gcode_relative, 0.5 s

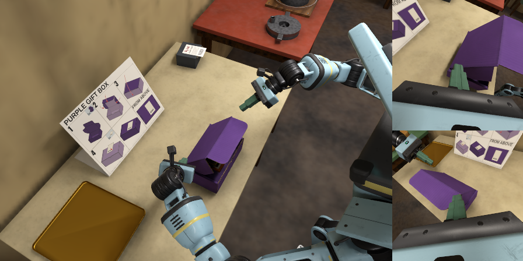R 572 -36 252, 44 65 -63, 83 -56 0, 0. L 623 252 175, 32 -72 -62, -91 -42 1, 0. Base. Camera 232 662 1107, 38 -47 -80, -77 -63 0

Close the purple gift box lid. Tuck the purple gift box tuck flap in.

T1 G91 G1 X-27.5 Y97.2 Z20.8 A-0.7 B0.6 C-3.1 S0.0
T2 G91 G1 X2.3 Y0.4 Z1.5 A0.5 B-0.1 C-0.4 S0.1
